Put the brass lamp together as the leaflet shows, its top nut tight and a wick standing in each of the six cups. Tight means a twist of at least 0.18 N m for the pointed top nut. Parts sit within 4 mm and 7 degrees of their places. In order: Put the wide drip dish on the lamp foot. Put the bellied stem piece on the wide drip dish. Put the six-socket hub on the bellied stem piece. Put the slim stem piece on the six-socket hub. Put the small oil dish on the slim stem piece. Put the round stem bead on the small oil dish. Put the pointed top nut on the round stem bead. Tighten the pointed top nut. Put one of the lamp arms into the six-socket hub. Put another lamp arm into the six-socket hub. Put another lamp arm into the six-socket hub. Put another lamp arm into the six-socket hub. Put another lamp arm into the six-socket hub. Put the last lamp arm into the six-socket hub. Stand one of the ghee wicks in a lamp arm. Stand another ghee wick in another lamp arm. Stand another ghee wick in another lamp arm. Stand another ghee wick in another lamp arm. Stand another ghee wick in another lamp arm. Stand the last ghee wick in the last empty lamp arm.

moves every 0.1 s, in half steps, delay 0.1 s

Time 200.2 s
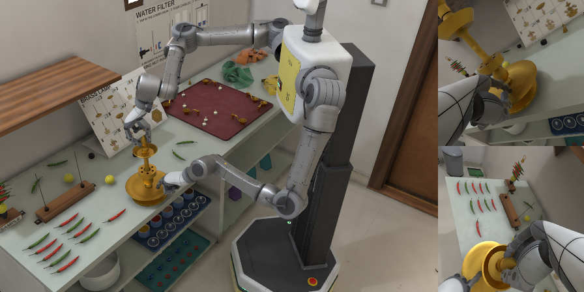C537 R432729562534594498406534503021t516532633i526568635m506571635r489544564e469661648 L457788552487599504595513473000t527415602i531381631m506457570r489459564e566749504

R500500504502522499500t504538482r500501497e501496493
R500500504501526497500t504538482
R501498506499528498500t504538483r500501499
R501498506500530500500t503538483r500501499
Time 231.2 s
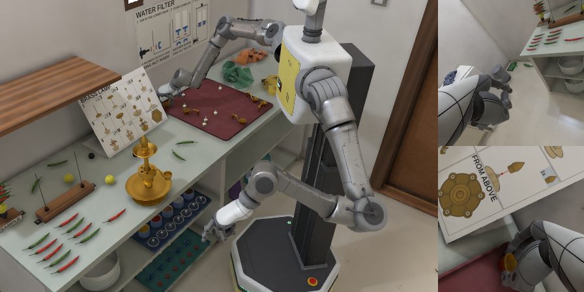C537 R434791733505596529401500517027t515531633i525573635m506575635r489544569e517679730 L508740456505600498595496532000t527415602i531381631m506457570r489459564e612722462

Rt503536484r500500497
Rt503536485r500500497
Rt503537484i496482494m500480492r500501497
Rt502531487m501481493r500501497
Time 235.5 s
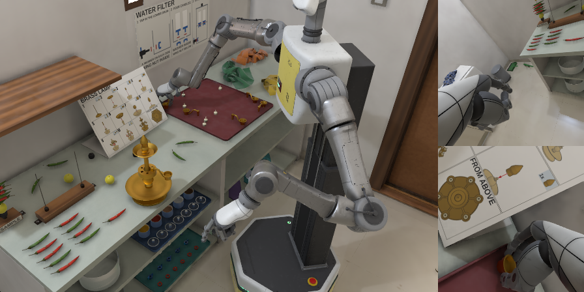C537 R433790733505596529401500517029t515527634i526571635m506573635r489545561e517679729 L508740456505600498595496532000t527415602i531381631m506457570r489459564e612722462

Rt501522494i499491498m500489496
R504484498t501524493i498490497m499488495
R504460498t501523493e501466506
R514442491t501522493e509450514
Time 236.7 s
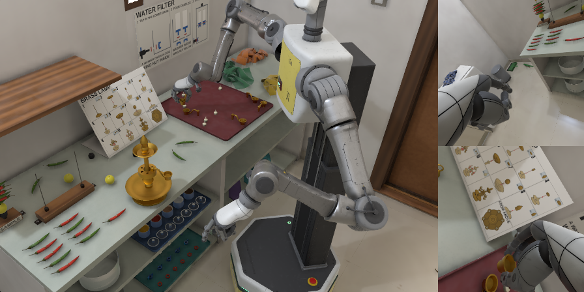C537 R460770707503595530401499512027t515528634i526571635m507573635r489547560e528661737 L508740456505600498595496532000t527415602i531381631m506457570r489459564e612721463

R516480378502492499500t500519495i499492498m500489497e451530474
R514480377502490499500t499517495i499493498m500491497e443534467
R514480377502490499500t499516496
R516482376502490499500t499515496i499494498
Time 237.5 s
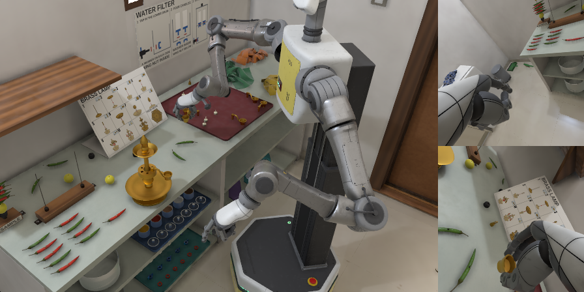C537 R466762653499595532400499499028t515528634i526571635m506573635r489547560e505678721 L508740456505600498595496532000t527415602i531381631m506457570r489459564e612721462

R515482379502490499500t501527491e433546408
R515484379502490499500t500526491m500486494e438546399
R513484380503492501500t500525492i498489497m500487495e443544392
R513484380503492501500t500524492i498490497e448536387
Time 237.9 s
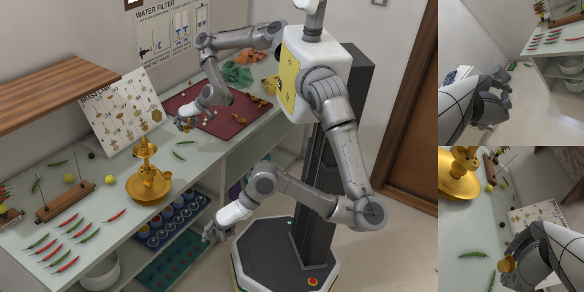C537 R469759627497594534400499492027t515528634i526570635m506573635r489547560e491689701 L508740456505600498595496532000t527415602i531381631m506457570r489459564e612721463

R515484379500490500500t500524493e455526384
R513486380500490500500t500523493m500488495e463522383
R511486380501490502500t500523493e472520381
R508486379501490502500t499522493i499491497e479514382
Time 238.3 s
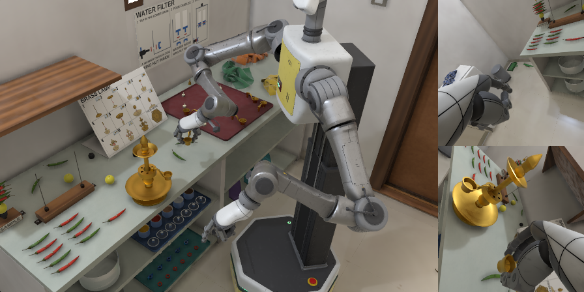C537 R471756599494594534401499485028t515528634i526571635m507573635r489547560e481696675 L508740455505600498595496532000t527415602i531381631m506457570r489459564e612721463

R506488378500490500500t499522494e479490378
R503488382500490500500t499522494i499491498e470446373
R500488381500490500500t500524493i498490498m499487495e471418366
R492488383500490500500t500525492e488432373
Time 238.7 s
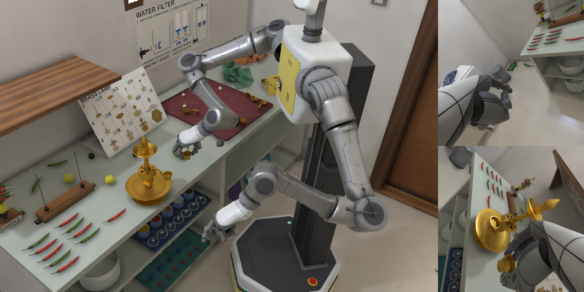C537 R472754569491593536403499477028t515528634i526571635m507573635r489547560e474688640 L508740455505600498595496532000t527415602i531381631m506457570r489459564e612721463

R482486385501490502500t500524492i498490497e507466391
R465488391498488501500t499523493m500488495e514480410
R441490402498488501500t499522493e515480427
R420490418499488503500t499522493e514480440
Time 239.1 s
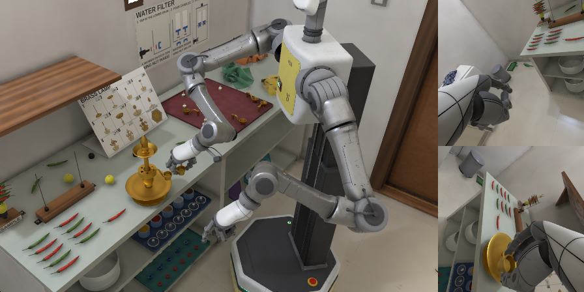C537 R466752546488592536405500470027t515528634i526571635m506573635r489547560e476682622 L508740455505600498595496532000t527415602i531381631m506457570r489459564e612721463

R405490432499488503500t499523493e516492453
R399494452498488501500t499524492
R401498477497490503500t499525492m500487495
R425502508497492503500t499525492
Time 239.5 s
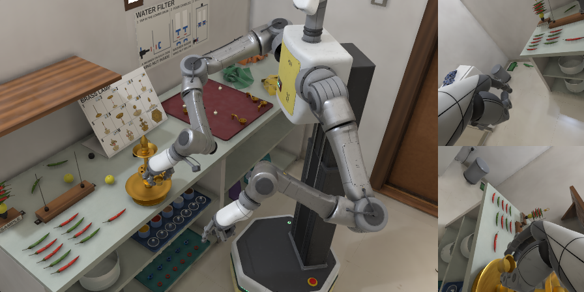C537 R445751532485592537407500463027t515528634i526571635m506573635r489547560e480679611 L508740455505600498595496532000t527415602i531381631m506457570r489459564e612721463

R457508544t499525492i498489497
R481516555t499525492
R493524538t499525492
R498520519t499525492
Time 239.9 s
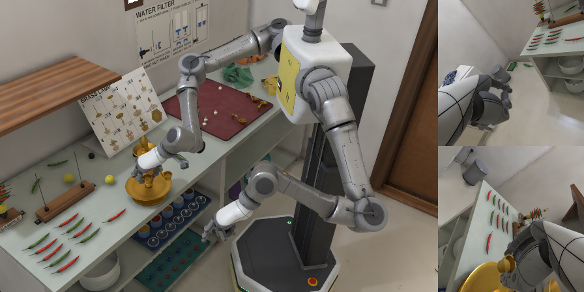C537 R436755540483592535408499460027t515528634i526571635m507573635r489547560e477682617 L508740456505600498595496532000t527415602i531381631m506457570r489459564e612721463

R501508506t499524492i499490497
Rt499524492
Rt499524492
Rt499524492
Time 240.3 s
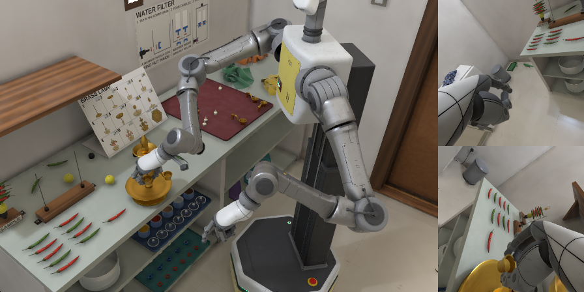C537 R436756540483592535408499460027t515528633i526570635m507573635r489547560e477683618 L508740455505600498595496532000t527415602i531381631m506457570r489459564e612721463

Rt499525492
Rt499525492
R503498505t499526492i498489497
Rt499525492
Rt499525492
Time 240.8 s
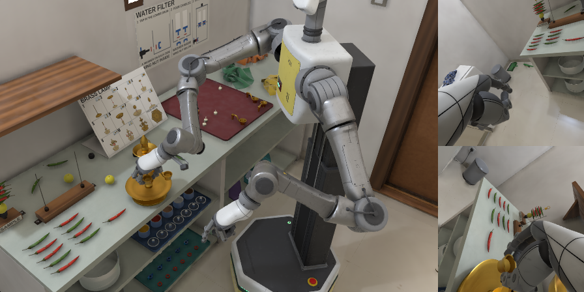C537 R436757540483592535408499460027t515528633i526570635m507573635r489547560e477683618 L508740455505600498595496532000t527415602i531381631m506457570r489459564e612721463

Rt499525492i498490497
Rt499524492
R502496504498500501500t498524493
R501498506488500499500t498524493e494500516
R500500509479502498500t498524492
R502502508484502499500t498524492
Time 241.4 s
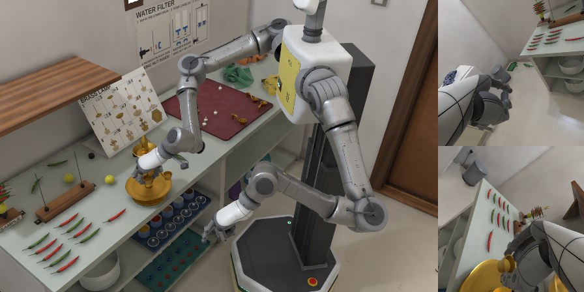C537 R436757541484594530408497461027t515528634i526570635m507572635r489547560e476683623 L508740455505600498595496532000t527415602i531381631m506457570r489459564e612721463

R502502504t498524492m500488495
Rt498525492m500487495
R503502501t499526492i498489497
R503506501t499526492m499486495
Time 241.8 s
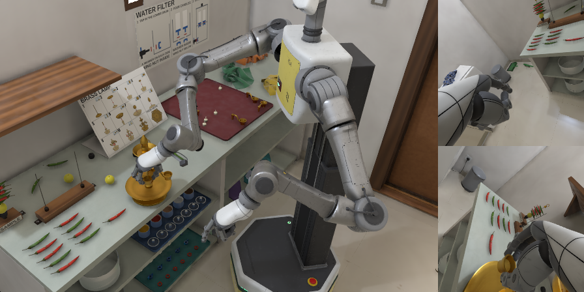C537 R436758541485595526408495461027t515528633i526570635m507573635r489547560e476684624 L508740455505600498595496532000t527415602i531381631m506457570r489459564e612721463

R502510504t499526492
Rt498525492
Rt498525492i498490497m500487495
Rt498524493
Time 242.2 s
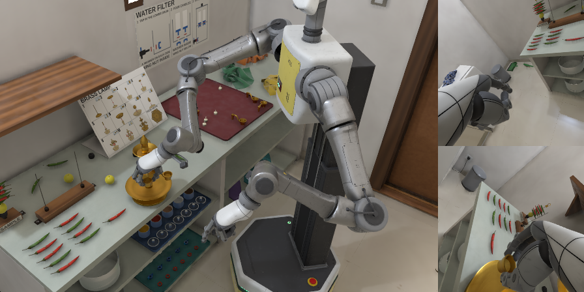C537 R436760541485595526408496461027t515528633i526571635m506573635r489547560e477685624 L508740455505600498595496532000t527415602i531381631m506457570r489459564e612721463

Rt498524493i499490497
Rt498524493
R503498501t498524493
R503504501t498523493i498491498m499488495
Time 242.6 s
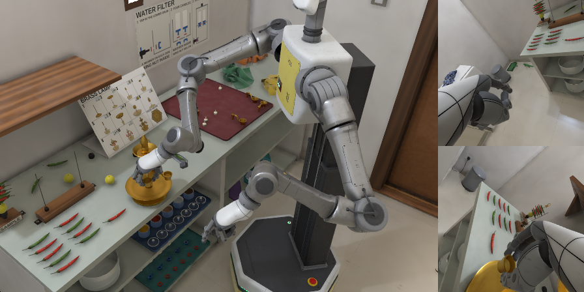C537 R436760541485595526408496461027t515528634i526570635m507573635r489547560e477685624 L508740455505600498595496532000t527415602i531381631m506457570r489459564e612721463

R501510502t498523493
R501512502503498501500t498523493
R503510503t498523493
R503506503t498522493
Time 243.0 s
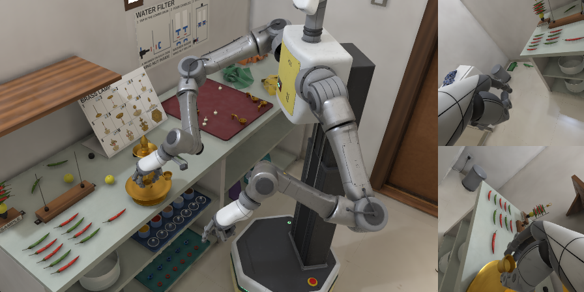C537 R436762541484595526408496461028t515528634i526571635m506572635r489547560e477687623 L508740455505600498595496532000t527415602i531381631m506457570r489459564e612721463

Rt498522493
Rt497522493
Rt498523493
Rt498518495i499493498m500491497
Rt499506499i500497499m500497499
Rt500499500i500501500m500501500
hold
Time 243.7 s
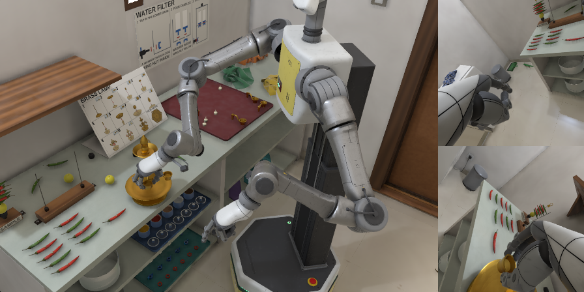C537 R436763541484595527408496461029t515527634i526571635m506573635r489547560e478687623 L508740455505600498595496532000t527415602i531381631m506457570r489459564e612721463

Ri500501500
Rt500499500i500501500m500501500
Rt500498500i500503500m500503500
Rt499493500i499509500m500507500r500499503
Rt499493500i499510500r500497506
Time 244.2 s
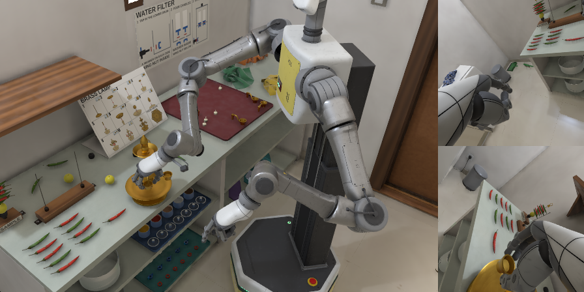C537 R436763541484595527408496461034t514525634i526574635m506576636r489547560e478687623 L508740455505600498595496532000t527415602i531381631m506457570r489459564e612721463

Rt499496500i499506500r500497507
Rt500500501i500501500r500498507
Rt500501500
Rr500500503
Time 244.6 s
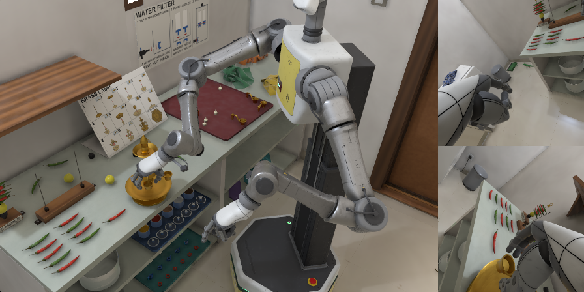C537 R436763541484595527408496461047t513519634i525582635m506582636r489543569e478687623 L508740455505600498595496532000t527415602i531381631m506457570r489459564e612721463

hold
hold
R504478498 L518496492
R506458489e494474487 L537500481499500503500
R513446466e500468467 L554516473500500504500
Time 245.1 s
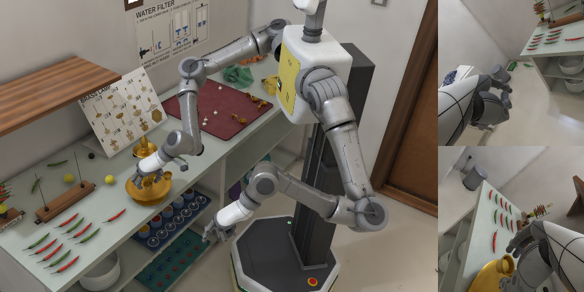C537 R436761541484595527408496461046t514520634i526582635m506582636r489544571e477686623 L510740455505600498595496532000t527415602i531381631m506457570r489459564e614721463

R529442447497502499500e507472453 L562536467502500504500
R563452451495500498500 L563558464502500504500
R595470472494498496500 L559574466502500504500
R604480511493500494500e496506520 L548574476
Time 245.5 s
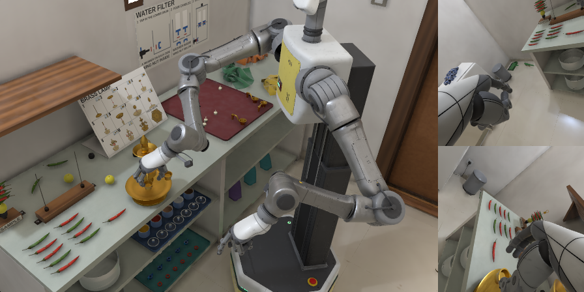C537 R444751531485596525408496461046t514520634i526582635m506582636r489544571e478681616 L522748447502600499595498531000t527415602i531381631m506457570r489459564e628721470

R602488550491500495500e488510550 L536564483499500503500
R588494581490500493500e483514574 L526548490
R572500599492500493500 L517532494
R553504610494498492500 L510516498
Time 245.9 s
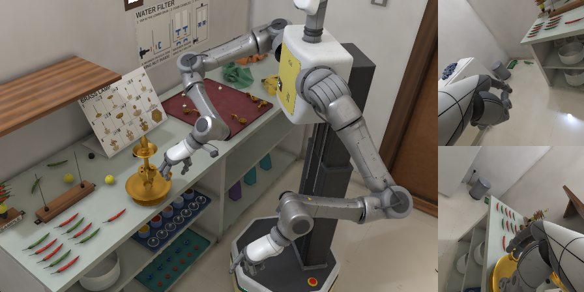C537 R467747542488598516408496460046t514520634i526582635m506582636r489544571e474684632 L531764442500600500595500531000t527415602i531381631m506457570r489459564e637723479

R536508620494498492500e494512615
R516512625495500494500e499502626
R499514626493500494500e507498635 L501496502
R483518625492500493500e519494641
